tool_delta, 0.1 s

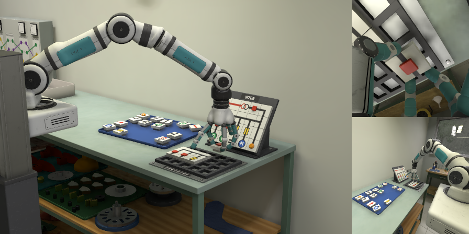R 162 643 1885, -1 100 0, 71 1 -70, 50, tips 0 -34 147, 111 -36 129, 17 27 147, -19 26 146, -110 -36 130. Base. Camera 1574, 0 27 96, 100 1 0

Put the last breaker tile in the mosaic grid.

R501505521499500500485t500504499i500500500m501498500r501496499l499500499 B500500500
